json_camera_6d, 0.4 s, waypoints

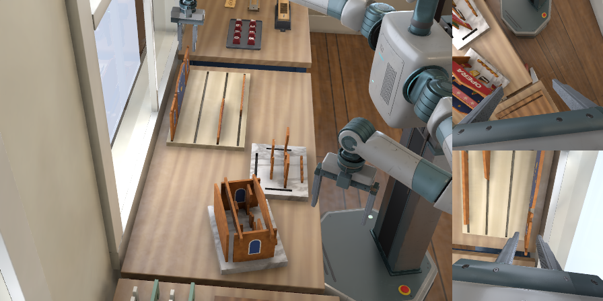R -160 -424 2278, -7 76 65, -99 -10 2, 44. L 303 160 1488, -3 76 65, 89 32 -33, 128. Base. Camera 1343, 3 -76 -65
{"right": {"position": [-0.160, -0.424, 2.278], "rotation": [-0.080, 0.646, -0.759, -0.995, -0.102, 0.018], "gripper": 0.044}, "left": {"position": [0.303, 0.160, 1.488], "rotation": [0.458, -0.570, 0.682, 0.889, 0.318, -0.330], "gripper": 0.128}, "base": [0.000, 0.000, 0.000]}

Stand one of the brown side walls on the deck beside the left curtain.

{"right": {"position": [-0.161, -0.386, 2.311], "rotation": [-0.080, 0.646, -0.759, -0.995, -0.101, 0.018], "gripper": 0.044}, "left": {"position": [0.303, 0.160, 1.488], "rotation": [0.458, -0.570, 0.682, 0.889, 0.319, -0.330], "gripper": 0.128}, "base": [0.000, 0.000, 0.000]}
